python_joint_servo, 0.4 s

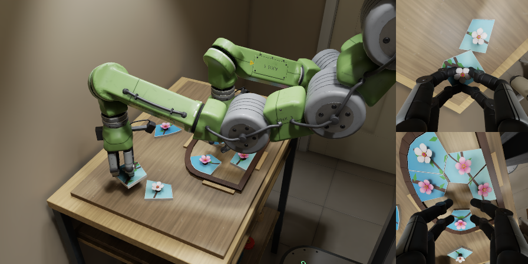R joints -39 -3 50 64 122 145 4, 422 75 919, -1 0 -100, -92 40 1, 32, tips 18 -24 147, 18 24 146, -18 24 147, -18 -24 147. L joints 10 24 28 54 131 134 66, 603 287 920, 1 0 -100, -57 82 0, 14, tips 18 16 145, 18 -14 145, -18 -5 142, -18 6 141. Torso joints 767. Base. Camera 112 830 1566, 36 -71 -60, -90 -44 -2
right.servo_j([-0.673, -0.049, 0.866, 1.120, 2.133, 2.536, 0.073])
right.gripper.move(0.032)
right.move_thumb(0.018, -0.024, 0.147)
right.move_index(0.018, 0.024, 0.146)
right.move_middle(-0.018, 0.024, 0.147)
right.move_ring(-0.018, -0.024, 0.147)
left.servo_j([0.167, 0.412, 0.493, 0.949, 2.278, 2.331, 1.150])
left.gripper.move(0.014)
left.move_thumb(0.018, 0.016, 0.145)
left.move_index(0.018, -0.014, 0.145)
left.move_middle(-0.018, -0.005, 0.142)
left.move_ring(-0.018, 0.006, 0.141)
torso.move(0.767)
base.move(0.000, 0.000, 0.000)

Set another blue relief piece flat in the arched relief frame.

right.servo_j([-0.559, 0.170, 0.804, 0.877, 2.257, 2.354, -0.467])
right.move_index(0.018, 0.025, 0.147)
left.servo_j([0.068, -0.006, 0.747, 1.237, 2.071, 2.603, 1.172])
left.gripper.move(0.000)
left.move_thumb(0.018, 0.000, 0.139)
left.move_index(0.018, 0.008, 0.135)
left.move_middle(-0.018, 0.008, 0.135)
left.move_ring(-0.018, -0.007, 0.135)
